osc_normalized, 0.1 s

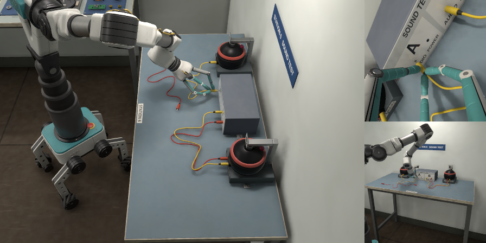R 483 -574 45, 56 -43 -71, -57 42 -71, 8, tips 0 -17 199, 7 2 197, -7 3 197. Base. Camera -284 -1325 1128, 40 49 -77, 77 -64 0

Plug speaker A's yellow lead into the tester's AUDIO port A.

[0.003, -0.001, -0.001, 0.000, 0.000, 0.000, 0.95, 0.000, 0.000, 0.000, 0.000, 0.000, 0.000, 0.000, 0.000, 0.000, 0.000, 0.000, 0.000]
